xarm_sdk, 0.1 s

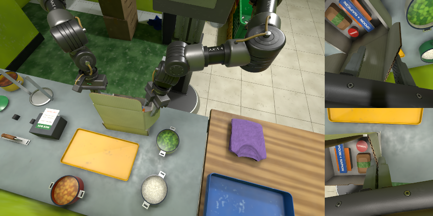R 595 -292 231, 24 4 -97, 29 -96 2, 2. L 577 -52 229, 29 -27 -92, 68 73 1, 49. Base. Camera 872 72 850, -45 -10 -89, -27 96 3
right.set_servo_cartesian([595.0, -292.3, 230.7, 178.5, -13.8, 17.0])
right.set_gripper_position(14)
left.set_servo_cartesian([577.2, -52.2, 229.1, 179.6, 23.3, 136.6])
left.set_gripper_position(376)
base.move(0.0, 0.0, 0.0)

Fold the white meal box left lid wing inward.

right.set_servo_cartesian([580.7, -279.2, 225.2, 180.3, -18.1, 1.0])
right.set_gripper_position(0)
left.set_servo_cartesian([557.2, -66.8, 224.2, 180.1, 30.2, 132.8])
left.set_gripper_position(426)
